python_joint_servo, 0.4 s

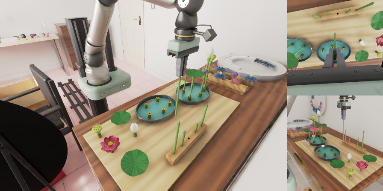R joints -13 28 -3 74 1 78 11, 602 115 302, 0 0 -100, 0 -100 0, 7. Torso joints 496. Camera 894 -285 532, -65 50 -56, 62 78 -3
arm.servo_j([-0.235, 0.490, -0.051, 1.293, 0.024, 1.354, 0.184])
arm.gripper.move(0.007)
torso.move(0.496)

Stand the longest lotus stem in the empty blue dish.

arm.servo_j([-0.306, 0.299, -0.032, 1.623, 0.010, 1.221, 0.272])
arm.gripper.move(0.000)
